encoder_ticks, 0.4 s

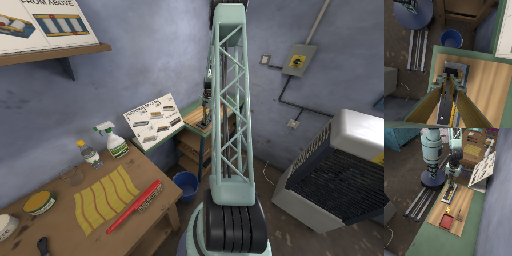R joints 50 44 103 0 33 38, 530 -599 916, 0 0 -100, 100 3 0, 8. Torso joints 162. Base. Camera 36 147 1600, 50 -57 -65, -75 -66 0
2620,2552,3216,2053,2426,2480,8,162,0,0,2048

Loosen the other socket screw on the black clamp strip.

2619,2552,3215,2051,2427,2054,0,162,0,0,2048
